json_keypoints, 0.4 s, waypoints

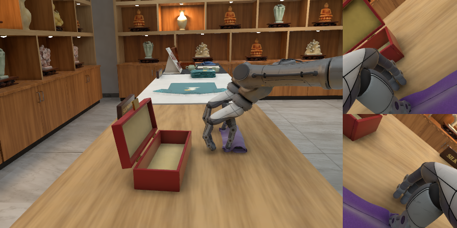R 790 -53 822, 0 0 -100, 100 -3 0, 32, tips 15 26 134, 26 76 137, 7 73 135, -11 74 132. L 793 148 820, 0 0 -100, -100 3 0, 31, tips 15 -26 134, 26 -74 135, 6 -72 136, -11 -76 132. Base. Camera 868 1069 1165, 9 -96 -25, -100 -8 -3
{"right": {"points": [789.3, -52.7, 941.8, 763.7, -52.5, 821.7, 815.6, -53.8, 821.9], "thumb": [14.5, 26.2, 134.3], "index": [25.9, 75.5, 136.6], "middle": [6.7, 73.0, 135.1], "ring": [-11.3, 73.8, 132.2]}, "left": {"points": [793.5, 147.9, 940.0, 767.6, 148.8, 820.1, 818.4, 147.3, 819.9], "thumb": [14.5, -26.1, 134.5], "index": [25.5, -73.9, 135.5], "middle": [6.4, -72.2, 136.0], "ring": [-11.2, -75.9, 131.7]}, "base": [0.0, 0.0, 0.000]}

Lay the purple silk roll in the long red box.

{"right": {"points": [788.3, -53.2, 967.3, 759.8, -52.9, 847.1, 818.0, -54.4, 847.4], "thumb": [13.9, 22.9, 134.2], "index": [25.1, 78.5, 136.0], "middle": [6.7, 77.1, 135.1], "ring": [-11.3, 77.7, 131.4]}, "left": {"points": [793.3, 149.1, 966.6, 764.0, 150.1, 846.7, 822.1, 148.4, 846.6], "thumb": [14.1, -23.4, 134.4], "index": [25.0, -77.4, 135.3], "middle": [6.4, -78.2, 135.0], "ring": [-11.2, -77.6, 131.6]}, "base": [-0.1, 0.1, 0.000]}
